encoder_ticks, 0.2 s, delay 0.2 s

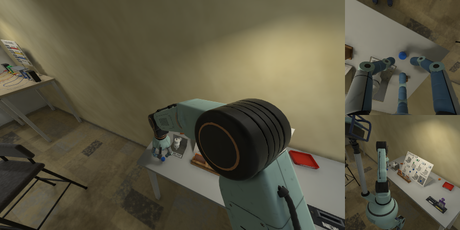R joints -39 31 93 -7 51 -26, 403 332 82, -1 0 -100, 36 93 -1, 39, tips 0 -27 147, 24 14 146, -24 14 147. Torso joints 267. Base. Camera 57 222 666, 76 11 -65, 15 -99 0
1609,2399,3101,1974,2627,1747,39,0,-27,147,24,14,146,-24,14,147,267,0,0,2048

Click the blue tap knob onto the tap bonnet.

1612,2431,3115,1970,2576,1650,40,0,-28,147,24,14,147,-24,14,147,267,0,0,2048
